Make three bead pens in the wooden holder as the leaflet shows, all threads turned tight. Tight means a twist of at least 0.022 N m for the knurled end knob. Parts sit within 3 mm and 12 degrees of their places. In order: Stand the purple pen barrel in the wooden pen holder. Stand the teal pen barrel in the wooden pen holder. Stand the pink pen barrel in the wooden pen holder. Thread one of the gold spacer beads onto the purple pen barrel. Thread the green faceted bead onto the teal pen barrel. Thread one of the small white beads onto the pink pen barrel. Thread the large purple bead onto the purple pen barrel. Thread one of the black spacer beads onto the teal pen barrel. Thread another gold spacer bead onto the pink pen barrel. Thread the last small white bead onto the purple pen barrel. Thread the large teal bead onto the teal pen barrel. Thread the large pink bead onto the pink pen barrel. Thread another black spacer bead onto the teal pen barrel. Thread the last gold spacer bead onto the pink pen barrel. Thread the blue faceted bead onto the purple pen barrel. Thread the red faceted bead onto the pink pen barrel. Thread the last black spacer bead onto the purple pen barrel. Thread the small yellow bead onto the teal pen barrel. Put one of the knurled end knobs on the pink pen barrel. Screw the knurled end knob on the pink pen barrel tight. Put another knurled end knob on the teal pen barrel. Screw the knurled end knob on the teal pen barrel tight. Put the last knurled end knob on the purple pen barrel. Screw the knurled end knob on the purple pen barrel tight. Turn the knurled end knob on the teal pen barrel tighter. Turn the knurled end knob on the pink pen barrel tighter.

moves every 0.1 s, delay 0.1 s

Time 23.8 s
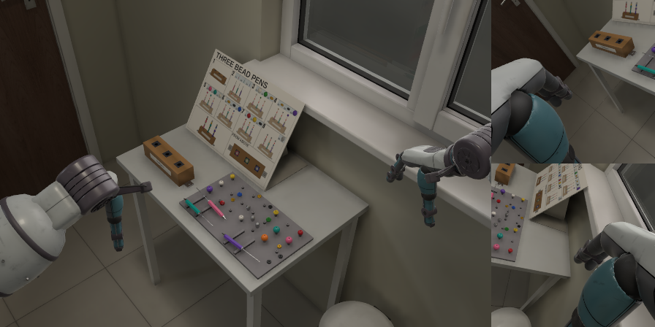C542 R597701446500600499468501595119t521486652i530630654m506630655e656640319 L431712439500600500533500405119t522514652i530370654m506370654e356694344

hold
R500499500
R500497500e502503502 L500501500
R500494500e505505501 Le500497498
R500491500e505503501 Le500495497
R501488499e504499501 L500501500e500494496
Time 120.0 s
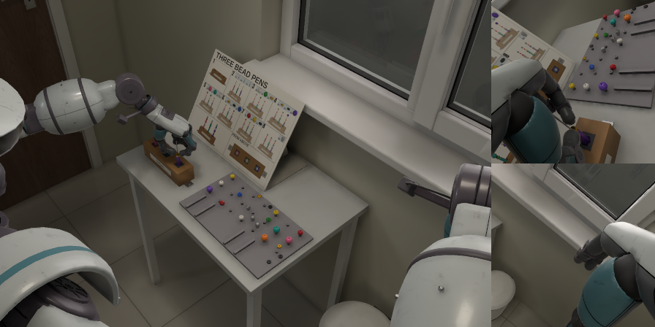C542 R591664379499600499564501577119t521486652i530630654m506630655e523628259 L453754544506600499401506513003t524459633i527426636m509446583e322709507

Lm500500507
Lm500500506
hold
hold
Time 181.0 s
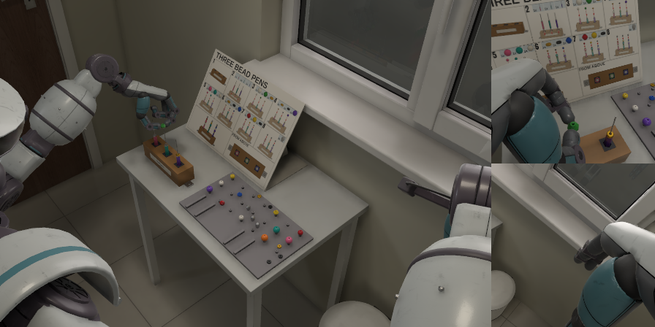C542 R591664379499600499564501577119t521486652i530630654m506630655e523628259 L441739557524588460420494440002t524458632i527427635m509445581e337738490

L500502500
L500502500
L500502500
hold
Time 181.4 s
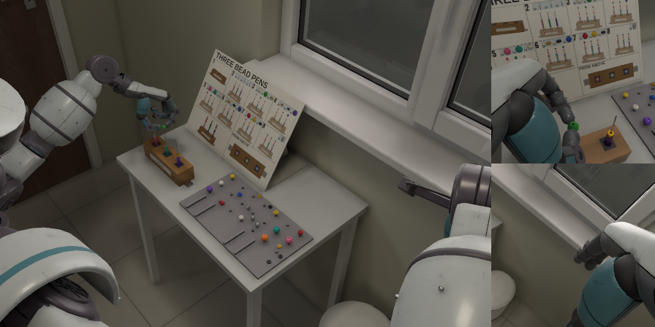C542 R591664379499600499564501577119t521486652i530630654m506630655e523628259 L441740557524588460420494440002t524458632i527427635m509445581e337738490

L500502500
hold
L500502500
L500503500
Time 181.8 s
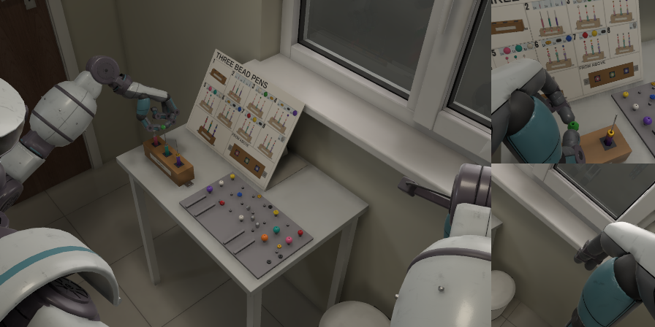C542 R591664379499600499564501577119t521486652i530630654m506630655e523628259 L441740557524588460420494440002t524458632i527427635m509445581e337738489

L500504500
L501504500t500498500i500502500m500500499
hold
Lt500499502i500501502m500501512
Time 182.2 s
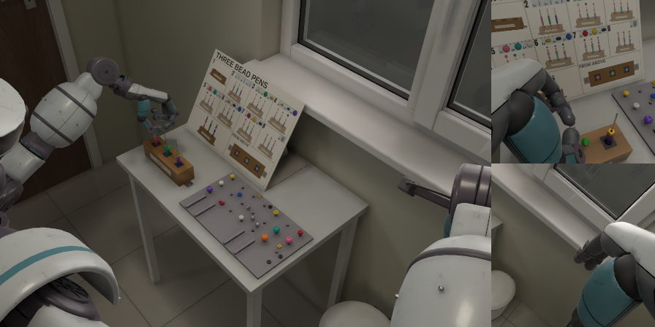C542 R591664379499600499564501577119t521486652i530630654m506630655e523628259 L441742557524588460420494440000t525456632i527430634m509445580e337738489

Lt499497501i500503501m500501513
Lt499496501i500504501
Lt500495500
Lt500496500
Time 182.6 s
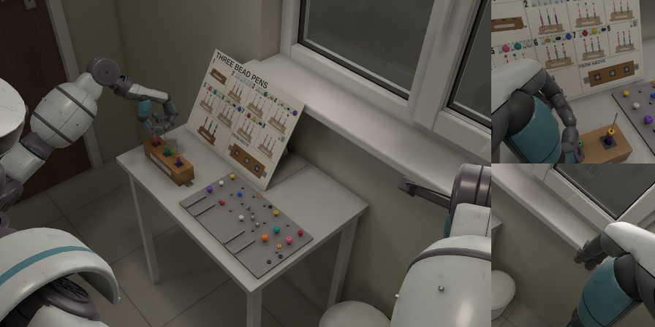C542 R591664379499600499564501577119t521486652i530630654m506630655e523628259 L441742557524588460420494440000t524453633i528433636m509446593e337738489

Lt500500499i500501499
Lt501498498i501503498m500500499
L500493500500501500500t500500499i500501499
L501484500501502500500t500505500i499494500
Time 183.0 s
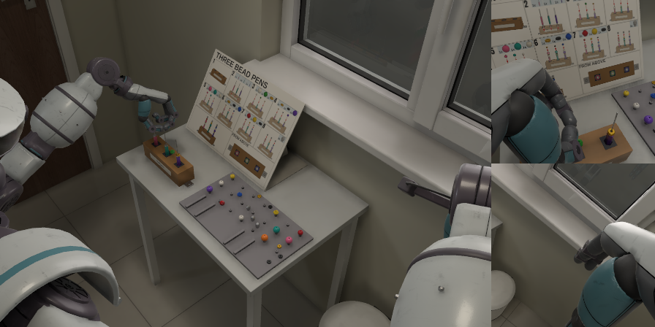C542 R591664379499600499564501577119t521486652i530630654m506630655e523628259 L441742557524588460420494440000t524451633i528434635m509446593e337738489

L502481501503507500500t500511502i498488500m500500501
L504488502504513501500t500511500i498488500
L506494503505517501500t500507500i499492500
L507496504506519500500
